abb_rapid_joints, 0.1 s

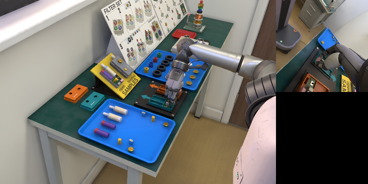R joints 140 114 43 95 -71 -91 -88, 311 -410 38, -1 1 -100, 22 98 1, 6, tips 12 27 104, 13 53 105, 6 37 57, -8 35 51. Torso joints 729. Base. Camera 259 443 697, 17 -78 -60, -96 -26 6
MoveAbsJ [139.5,114.2,43.2,94.8,-70.6,-91.4,-88.0], vmax, fine, tool0;
g_MoveTo 5.6;
Set_thumb [12.3,26.8,104.4];
Set_index [13.2,53.3,104.9];
Set_middle [5.8,36.6,57.1];
Set_ring [-8.5,34.6,50.8];
Set_torso [728.6];
Set_base [0.0,0.0,0.0];

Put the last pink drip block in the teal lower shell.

MoveAbsJ [139.5,114.3,43.3,94.9,-70.7,-91.3,-88.1], vmax, fine, tool0;
g_MoveTo 0.0;
Set_thumb [12.9,30.3,103.4];
Set_index [13.8,48.9,103.7];
Set_middle [5.8,36.6,57.8];
Set_base [0.0,-0.2,0.0];
